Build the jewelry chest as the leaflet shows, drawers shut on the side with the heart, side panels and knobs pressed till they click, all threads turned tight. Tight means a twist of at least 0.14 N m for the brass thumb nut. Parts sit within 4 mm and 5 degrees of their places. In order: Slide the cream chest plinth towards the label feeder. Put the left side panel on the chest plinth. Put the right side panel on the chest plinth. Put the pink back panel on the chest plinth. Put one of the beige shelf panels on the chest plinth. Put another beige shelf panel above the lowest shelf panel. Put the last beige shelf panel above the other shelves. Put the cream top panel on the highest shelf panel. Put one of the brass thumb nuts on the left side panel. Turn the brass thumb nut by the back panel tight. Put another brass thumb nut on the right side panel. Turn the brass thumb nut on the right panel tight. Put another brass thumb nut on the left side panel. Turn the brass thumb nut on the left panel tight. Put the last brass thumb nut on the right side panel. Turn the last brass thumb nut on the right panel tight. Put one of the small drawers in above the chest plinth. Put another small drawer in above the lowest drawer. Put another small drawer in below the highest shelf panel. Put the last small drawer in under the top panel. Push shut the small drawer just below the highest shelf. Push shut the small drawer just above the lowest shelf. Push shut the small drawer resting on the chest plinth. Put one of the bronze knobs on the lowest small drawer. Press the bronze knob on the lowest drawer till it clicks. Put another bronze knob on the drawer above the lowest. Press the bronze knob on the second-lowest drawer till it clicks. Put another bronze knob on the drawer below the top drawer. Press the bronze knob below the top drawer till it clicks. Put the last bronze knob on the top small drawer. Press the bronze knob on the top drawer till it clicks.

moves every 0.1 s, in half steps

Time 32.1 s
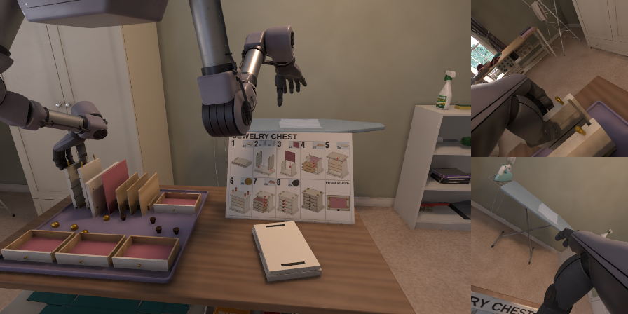C519 R545531481510599507534490594096t515463607i529632604m505633605r481633602l455625581e498525394 L356585473500600500597500477018t515470624i522437625m505437625r488437622l468436610e363508393

Lt500496500i499505500m500505500r500505500l501506500
Lt500496500i499506500m500506500r501506500l501506500
Lt500496500i499506500m500506500r501506500l501506500
Lt500501500i500501500m500506500r501506500l501506500
Lm500506500r501506500l501505500
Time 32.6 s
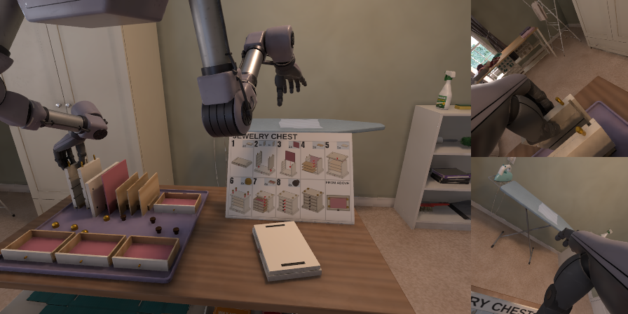C519 R545531481510599507534490594096t515463607i529632604m505633605r481633602l455625581e498525394 L356585474499600500597500477010t515469625i521442626m505445626r489446622l470446610e363508393

Lt501487496i499508497m500503498r500505500l501504500
Lt502473490i499514495m500504497
Lt504465484i499518492m500506495r500505498
L500484500t504467485m500507496r500506497
L500456500i498518492m500508496r501508496
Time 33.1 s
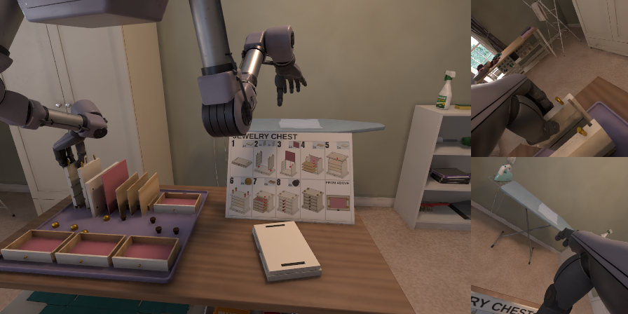C519 R545531481510599507534490594096t515463607i529632604m505633605r481633602l455625581e498525394 L356584473499600500597500477006t515466624i521444625m505445625r489448623l471449610e363507393

L508438514500508500500
L520432541501524502500r501506497
L533436562501534502500
L540442570503538501500
L541444569503538501500
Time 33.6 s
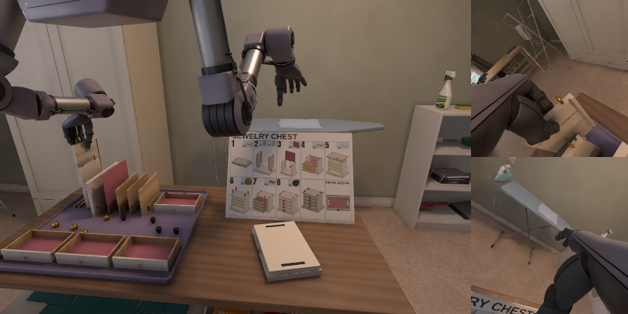C519 R545531481510599507534490593096t515463607i529632604m505633605r481633602l455625581e498525394 L364566486499600501588502453006t515466624i521444626m505445625r489448622l471449610e366509394

L542444570504538503500
L542446566504538503500
L543446563501538502500
L542448561501538502500
L542448561504538503500
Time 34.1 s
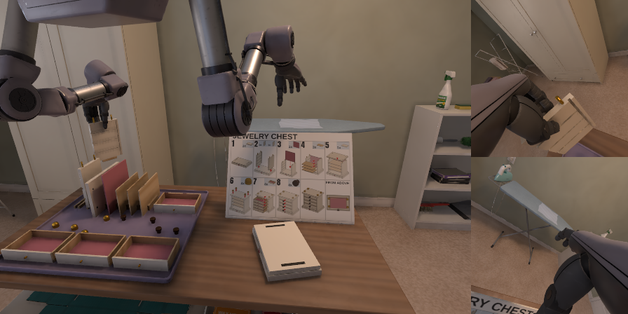C519 R545531481510599507534490593096t515463607i529632604m505633605r481633602l455625581e498525394 L375552504497600503567505426006t515465624i521444626m505445625r489448622l471449610e374516403

L539448556504538503500
L540450553501538502500
L539450552501538502500
L538450550501538502500
L537450548503538501500
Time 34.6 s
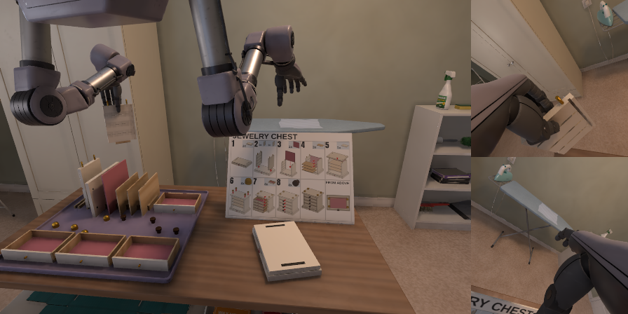C519 R545531481510599507534490593096t515463607i529632604m505633605r481633602l455625581e498525394 L385539517496600506537507407006t515465624i521444626m505445625r489448622l471449610e380522416

L536450546503538501500
L537452544502538504500
L537452544502538504500
L536452542501538502500
L533452541501538502500
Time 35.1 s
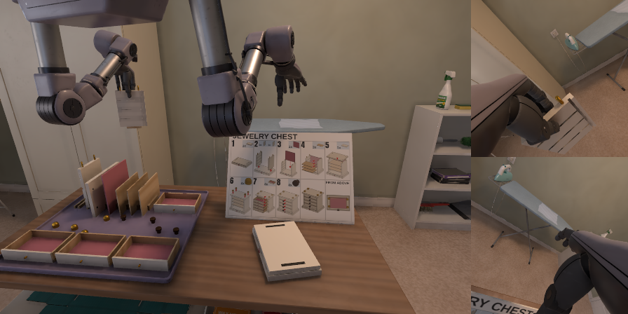C519 R545531481510599507534490593096t515463607i529632604m505633605r481633602l455625581e498525394 L395526529496600509503509400006t515465624i521444626m505445625r489448622l471449610e382525433

L535452540501538502500
L536452537501538502500
L533454537501538502500
L532454535501538502500
L531454533501538502500
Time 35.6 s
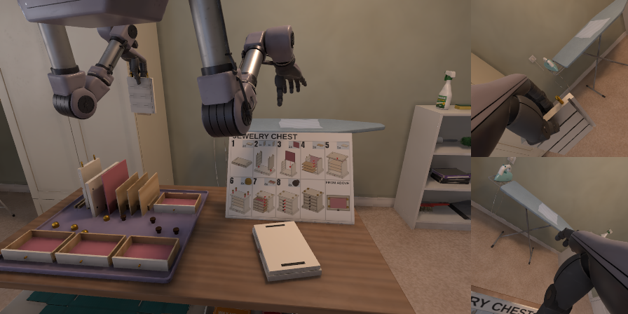C519 R545531481510599507534490593096t515463607i529632604m505633605r481633602l455625581e498525394 L404514539497599510468509406006t515465624i521444626m505445625r489448622l471449610e380525454

L533454532501538502500t503469486i498519491
L524464523501530502500
L511482512502516499500
hold
hold
